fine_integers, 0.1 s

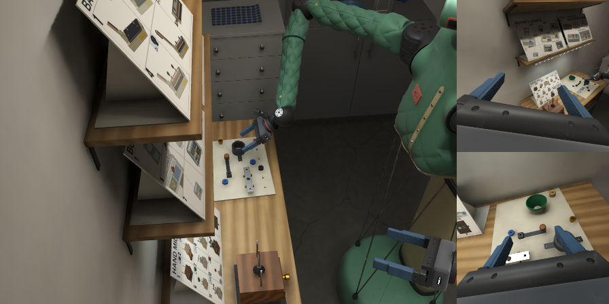R 720 -285 151, 80 -1 -60, -2 -100 0, 87. L 528 610 683, 82 -56 -16, -57 -74 -35, 110. Base. Camera 863 1073 1495, -4 -70 -72, -99 10 -5
72023,-28477,15127,27984,-239,14090,8651,52763,60991,68323,20254,-10529,19299,11000,0,0,0

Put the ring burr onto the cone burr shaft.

72044,-33079,12130,28020,-113,14096,8651,52730,60931,68384,20253,-10522,19302,11000,-6,17,1
